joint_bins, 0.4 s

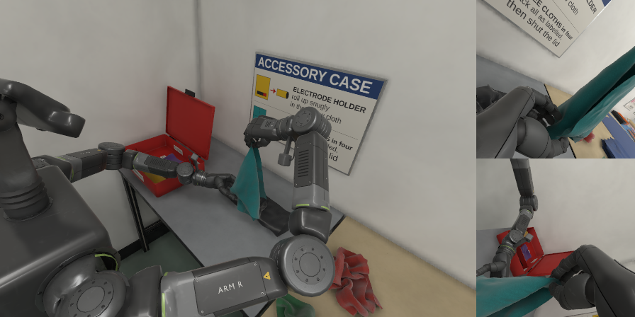R joints 95 37 -58 73 126 -77 -75, 544 -102 1197, 36 44 -83, -36 88 31, 0, tips 14 48 122, 20 56 126, 4 53 125, -13 49 122, -28 51 109. L joints 68 35 -84 94 138 -3 15, 525 -61 977, -16 -97 -18, -99 16 0, 27, tips 15 -26 125, 21 -68 126, 4 -69 125, -12 -67 122, -28 -69 109. Torso joints 277. Base. Camera 32 -470 1559, 64 54 -55, 67 -74 5

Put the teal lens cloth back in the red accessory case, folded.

128 128 128 128 128 128 128 0 128 128 128 128 128 128 128 128 128 128 128 128 128 128 128 128 130 127 131 128 129 128 54 128 125 127 128 130 127 128 130 127 128 130 128 128 130 128 128 128 128 128
